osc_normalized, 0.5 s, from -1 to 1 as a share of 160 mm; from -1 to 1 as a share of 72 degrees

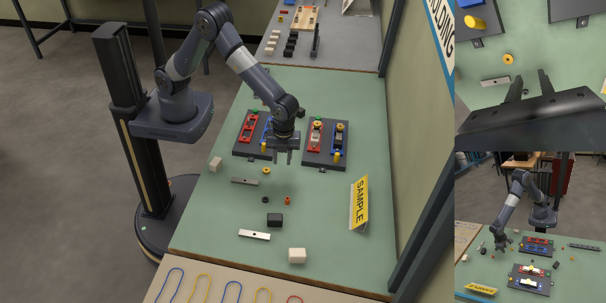R 525 -207 939, 1 0 -100, 99 12 1, 34. Base. Camera 631 -1112 1816, -23 70 -67, 96 26 -6

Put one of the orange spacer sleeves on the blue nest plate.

[0.206, -0.564, -0.191, -0.001, 0.003, 0.036, 0.38, 0.000, 0.000, 0.000]
